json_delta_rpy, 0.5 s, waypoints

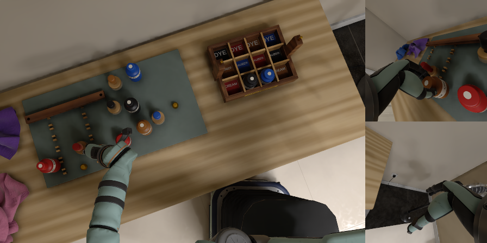R 418 -404 1053, 0 0 -100, 96 -30 0, 81, tips 13 -10 103, 18 89 104, 3 90 105. L 350 615 903, 0 0 -100, -11 -99 0, 28, tips 13 -19 105, 18 -59 105, 4 -60 106. Base. Camera 315 356 1978, 12 0 -99, 1 -100 0

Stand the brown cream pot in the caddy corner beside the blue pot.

{"right": {"position": {"x": 0.3, "y": 0.0, "z": -0.2}}, "left": {"position": {"x": 0.2, "y": 0.3, "z": 12.7}, "grip": 0.16, "thumb": {"thumb_x": 1.0, "thumb_y": -7.5, "thumb_z": -1.0}, "index": {"index_x": 0.4, "index_y": 3.0, "index_z": -1.0}, "middle": {"middle_x": 0.3, "middle_y": 2.1, "middle_z": -0.6}}, "base": {"forward": -0.3, "left": -0.1, "turn_left": 0.0}}
